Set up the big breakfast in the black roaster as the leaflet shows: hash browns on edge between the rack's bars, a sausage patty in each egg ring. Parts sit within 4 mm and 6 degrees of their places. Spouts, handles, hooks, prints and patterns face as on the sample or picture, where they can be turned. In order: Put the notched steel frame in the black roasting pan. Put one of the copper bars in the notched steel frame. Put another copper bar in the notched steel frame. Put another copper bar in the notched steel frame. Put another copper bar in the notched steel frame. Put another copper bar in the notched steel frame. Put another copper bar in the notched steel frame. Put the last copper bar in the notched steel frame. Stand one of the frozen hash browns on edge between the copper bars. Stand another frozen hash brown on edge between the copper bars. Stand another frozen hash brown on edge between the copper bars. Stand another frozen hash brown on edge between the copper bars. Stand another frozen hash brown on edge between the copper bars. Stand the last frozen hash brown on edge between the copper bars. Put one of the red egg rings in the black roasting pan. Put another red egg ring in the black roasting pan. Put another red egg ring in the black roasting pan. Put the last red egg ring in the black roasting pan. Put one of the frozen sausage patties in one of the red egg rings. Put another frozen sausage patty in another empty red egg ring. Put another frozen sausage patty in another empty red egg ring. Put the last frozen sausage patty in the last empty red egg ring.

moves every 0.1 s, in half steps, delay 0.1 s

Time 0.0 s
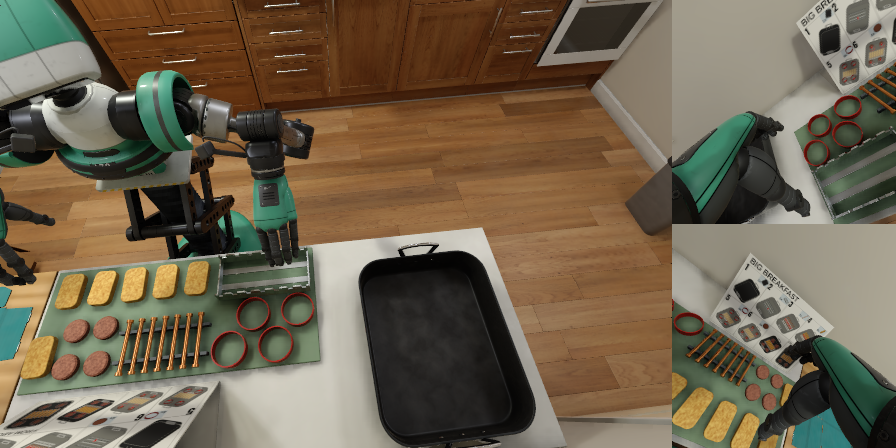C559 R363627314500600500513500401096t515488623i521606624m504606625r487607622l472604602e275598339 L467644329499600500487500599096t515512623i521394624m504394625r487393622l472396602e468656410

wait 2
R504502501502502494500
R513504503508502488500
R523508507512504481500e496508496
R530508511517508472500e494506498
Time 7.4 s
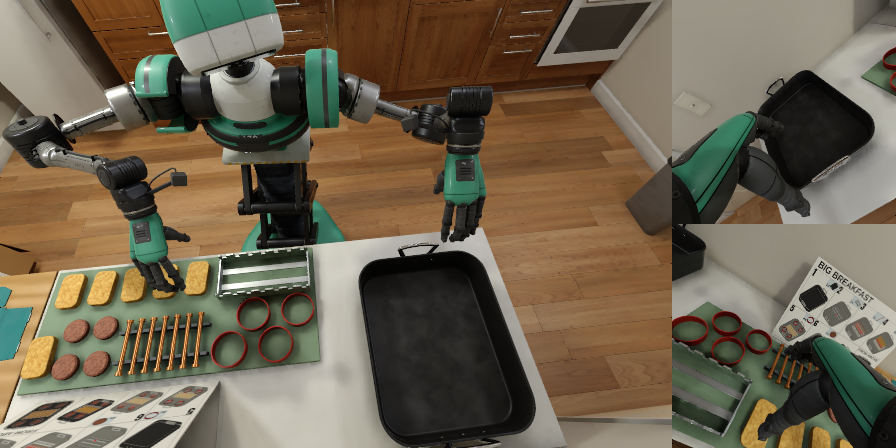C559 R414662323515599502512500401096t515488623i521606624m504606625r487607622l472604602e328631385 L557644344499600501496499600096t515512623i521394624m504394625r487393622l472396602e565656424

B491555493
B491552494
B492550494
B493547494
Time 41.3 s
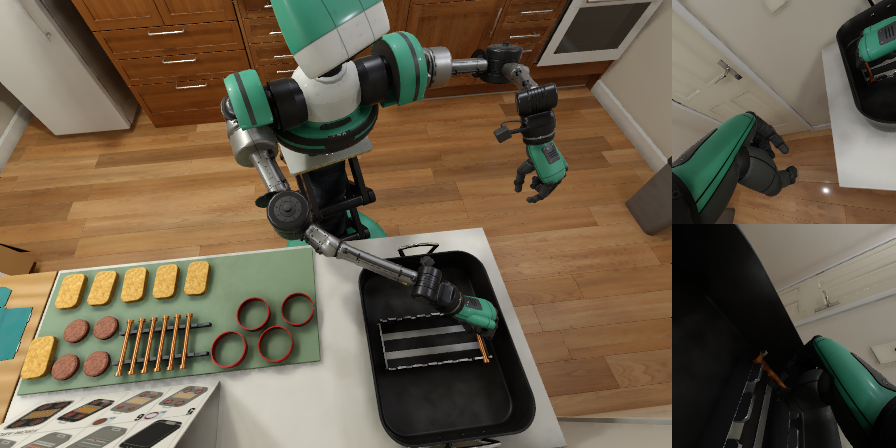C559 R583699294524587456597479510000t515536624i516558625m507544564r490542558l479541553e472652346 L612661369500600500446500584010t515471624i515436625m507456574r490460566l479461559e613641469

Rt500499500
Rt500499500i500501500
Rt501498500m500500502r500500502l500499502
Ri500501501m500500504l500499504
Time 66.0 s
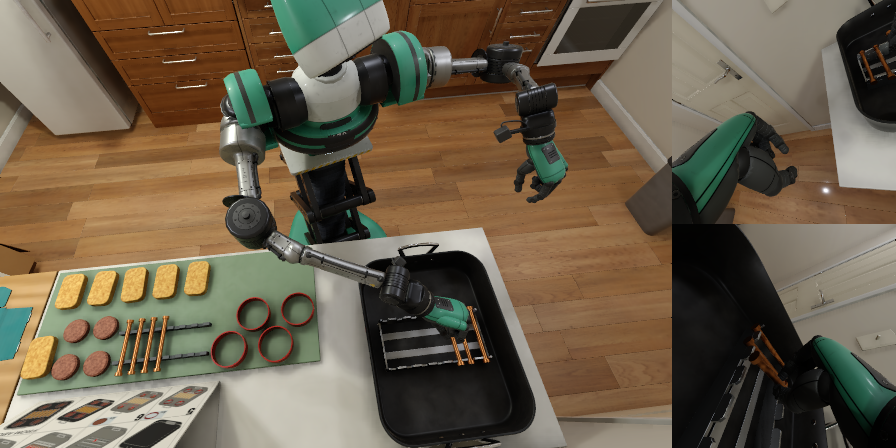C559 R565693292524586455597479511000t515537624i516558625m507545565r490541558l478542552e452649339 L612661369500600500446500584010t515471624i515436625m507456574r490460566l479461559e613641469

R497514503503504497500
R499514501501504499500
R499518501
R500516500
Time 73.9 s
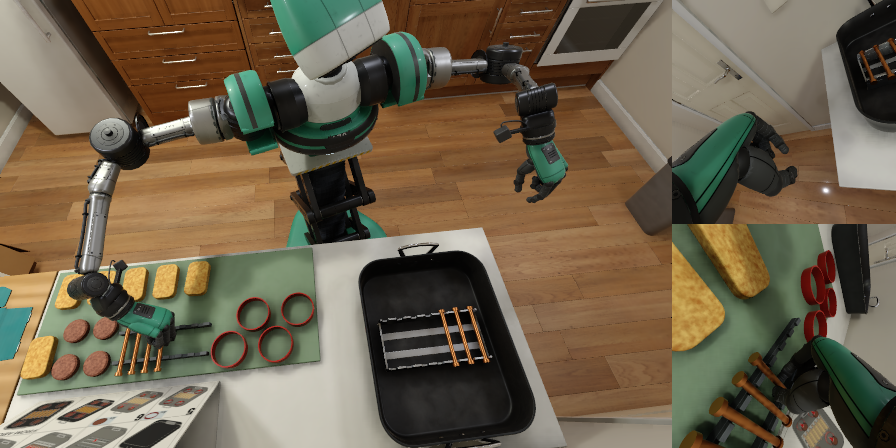C559 R391702287488586451597520511000t515535624i516556626m506543572r490540564l479540558e371635385 L612661369500600500446500584010t515471624i515436625m507456574r490460566l479461559e613642469

Rm500500497r500500497l500500498
Rm500500497r500500497l500500498
R500498500
R500486500m500500497r500501498l501501498
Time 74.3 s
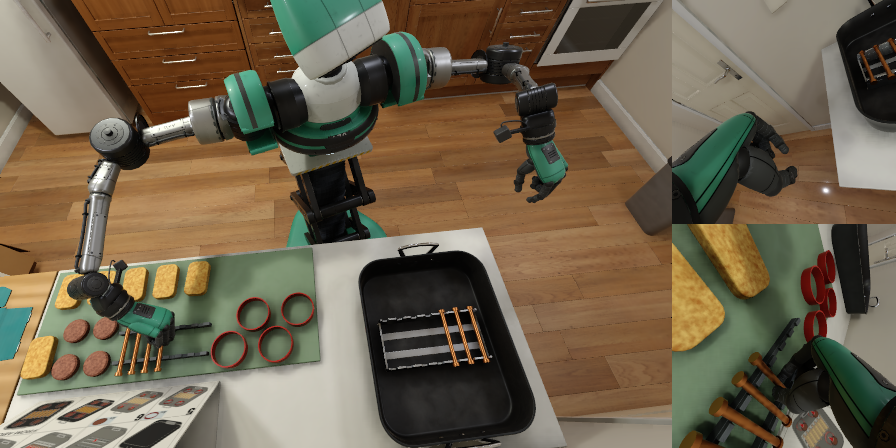C559 R391702287488586451597520511000t515536624i516556626m506544568r490540560l479540555e371635385 L612661369500600500446500584010t515471624i515436625m507456574r490460566l479461559e613642469

R503472500
R518462500
R541462502m500501498r500501499l500501499
R572466503
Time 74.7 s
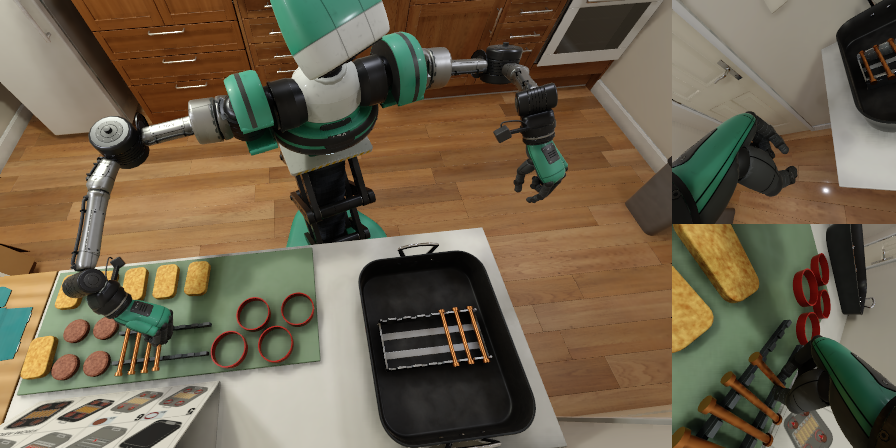C559 R393696287488586451597520511000t515536624i516556626m506544566r490541559l479541553e371635386 L612661369500600500446500584010t515471624i515436625m507456574r490460566l479461559e613642469

R598470501500500497500
R613476502501500496500r499501499
R619480501501498493500
R621484503501498493500
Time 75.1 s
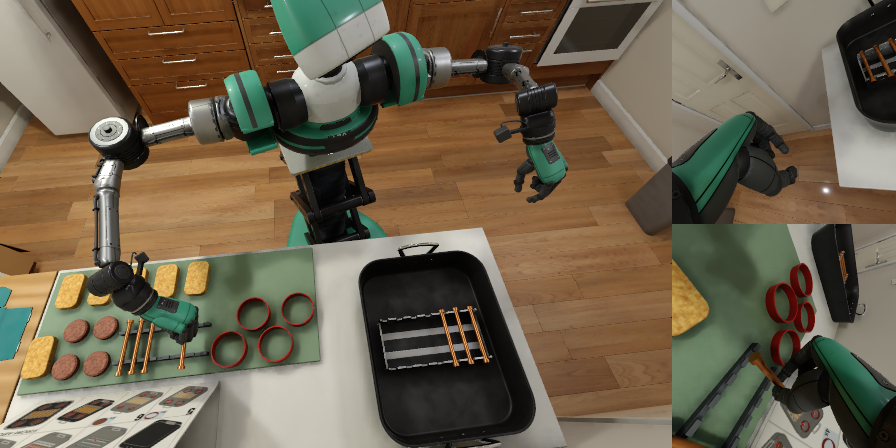C559 R413691287490587451598518511000t515536624i516556626m506545564r490542558l479542553e371634385 L612661369500600500446500584010t515471624i515436625m507456574r490460566l479461559e613642469

R618484503501500490500
R618484503501500490500
R618486503501500490500
R621486503501500490500
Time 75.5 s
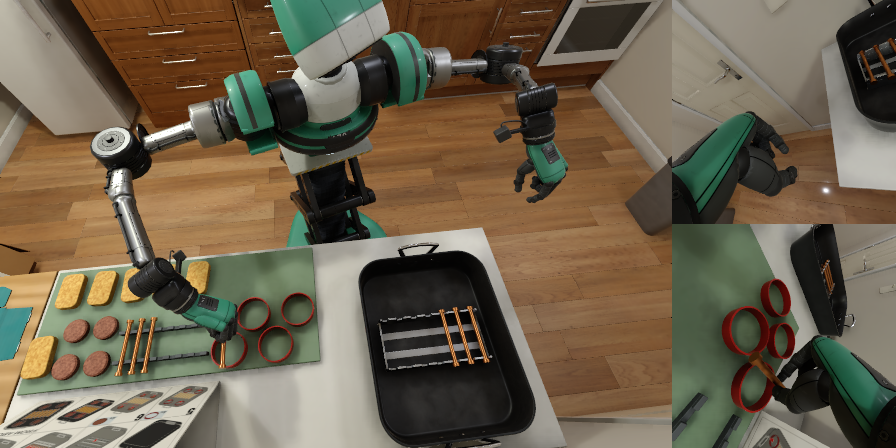C559 R437688288495588452599512512000t515536624i516556626m506545564r490542558l478542553e374636378 L612661369500600500446500584010t515471624i515436625m507456574r490460566l479461559e613642469

R621486503501500490500e528510450
R619486504501500490500e532506449
R618484503500500492500e537502447
R618486503501500490500e544508445
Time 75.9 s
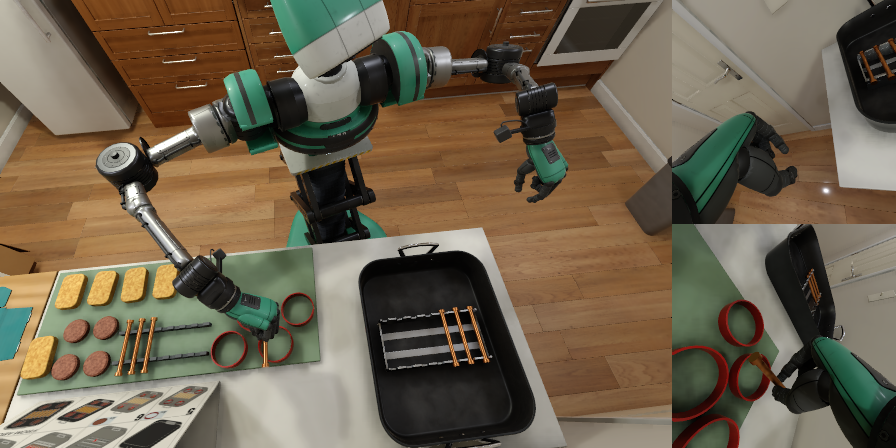C559 R461685289500588453599506512000t515536624i516556626m506545564r490542558l478542553e380638368 L612661369500600500446500584010t515471624i515436625m507456574r490460566l479461559e613641469

R619484501501498490500e550512443
R618486503501500490500e553508446
R616488504500500492500
R618484503499500489500
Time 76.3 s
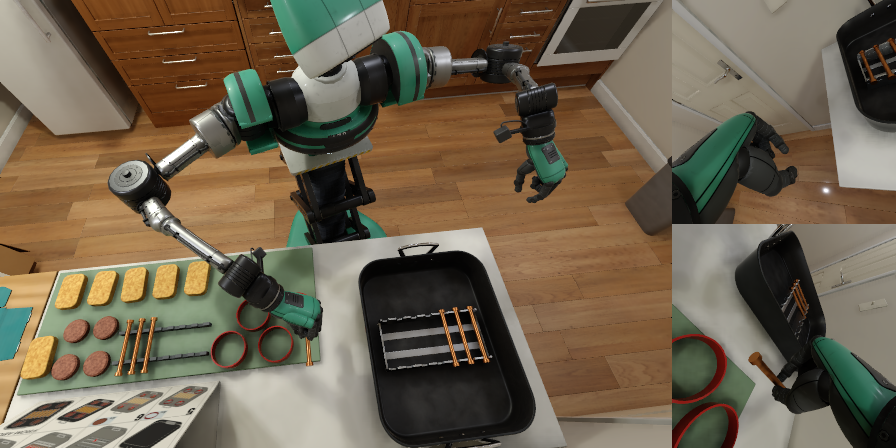C559 R485683289506588454599500512000t515536624i516556626m506545564r490542558l478542553e390640357 L612661369500600500446500584010t515471624i515436625m507456574r490460566l479461559e613641469

R618486503499500489500
R618486503501500490500
R618486503501500490500e580498456
R619484501501500490500
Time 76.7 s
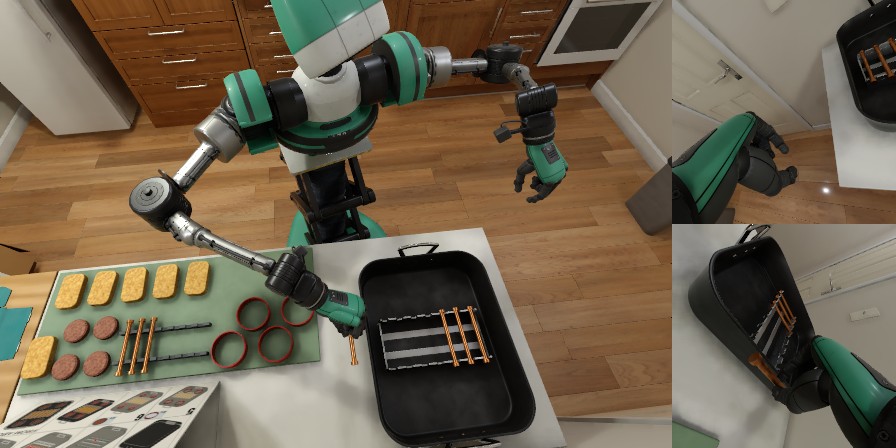C559 R509680290512588455599493512000t515536624i516556626m506545564r490542558l478542553e404641347 L612661369500600500446500584010t515471624i515436625m507456574r490460566l479461559e613641469

R618486503500500492500
R619490504498500490500
R618498503499500489500
R613512502501500490500e591508485
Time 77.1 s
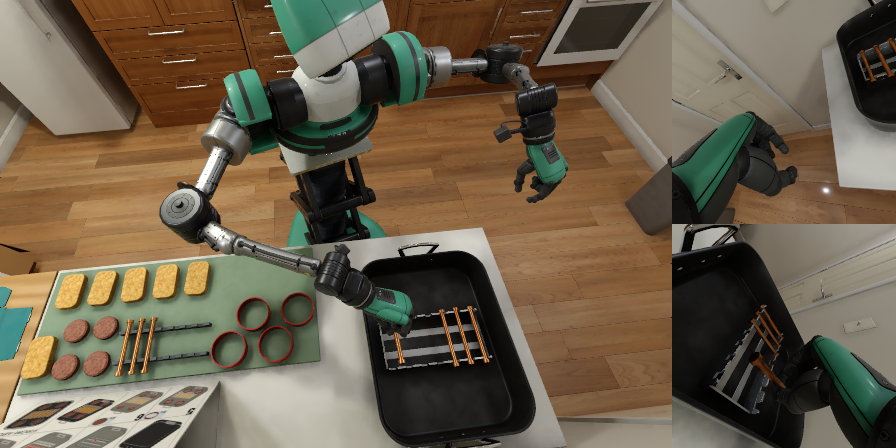C559 R534678291517588455598487512000t515536624i516556626m506545564r490542558l478542553e422641340 L612661369500600500446500584010t515471624i515436625m507456574r490460566l479461559e613641469

R605526502501500490500
R584544502500500492500
R561556501498500493500
R533556499500500494500
